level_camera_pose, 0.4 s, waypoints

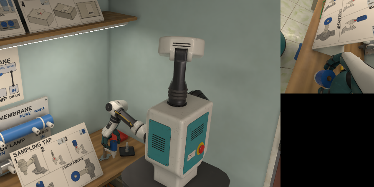R -120 997 1549, 25 96 12, -85 28 -45, 46, tips 14 16 125, 24 77 125, 6 77 126, -10 41 61, -21 39 55. Base. Camera 1902, 1 40 91, 100 -3 0
R470749637525596512415528455046t500500500i500500500m500500500r500500500l500500500 B500500500

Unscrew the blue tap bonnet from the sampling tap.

R470749638524596486416528547046m500499500r500499505l501500503
